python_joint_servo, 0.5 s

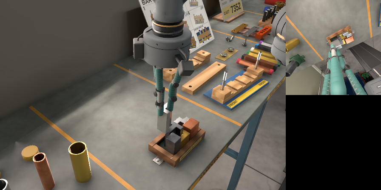R joints 8 -43 20 119 -13 49 22, 467 158 159, 0 0 -100, 2 -100 0, 19. Torso joints 819. Base. Camera 275 632 567, 38 -71 -59, -88 -47 0
arm.servo_j([0.136, -0.757, 0.342, 2.074, -0.222, 0.848, 0.376])
arm.gripper.move(0.019)
torso.move(0.819)
base.move(0.000, 0.000, 0.000)

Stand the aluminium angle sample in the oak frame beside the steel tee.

arm.servo_j([0.145, -0.771, 0.436, 2.125, -0.174, 0.677, 0.429])
arm.gripper.move(0.000)
